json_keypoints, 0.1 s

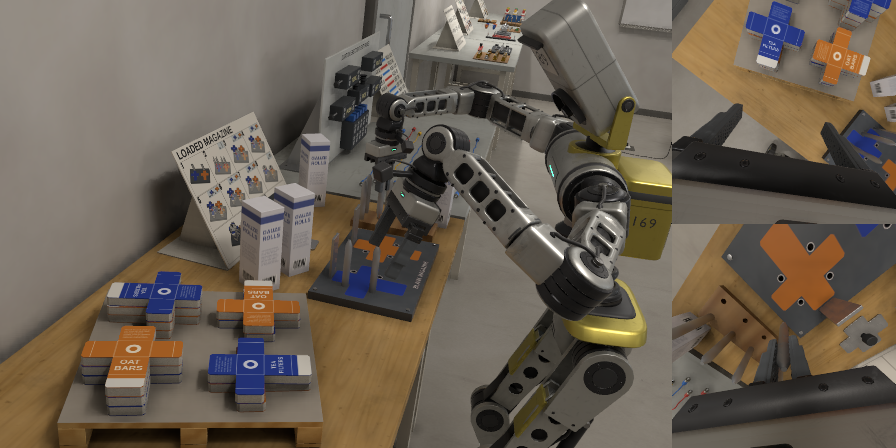R 480 -244 153, 0 0 -100, 59 81 0, 15. L 417 382 265, 35 13 -93, 34 -94 0, 110. Base. Camera 358 1423 771, 13 -91 -40, -98 -18 9
{"right": {"points": [480.4, -244.2, 272.5, 469.6, -258.5, 152.6, 490.5, -230.1, 152.5]}, "left": {"points": [374.3, 366.9, 376.5, 438.6, 321.1, 265.2, 394.5, 443.4, 265.3]}, "base": [0.0, 0.0, 0.000]}

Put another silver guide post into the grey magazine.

{"right": {"points": [486.0, -188.3, 274.5, 479.8, -196.1, 154.5, 491.8, -179.8, 154.5]}, "left": {"points": [374.3, 367.1, 376.8, 438.6, 321.2, 265.5, 394.5, 443.5, 265.6]}, "base": [-0.1, 0.0, 0.000]}
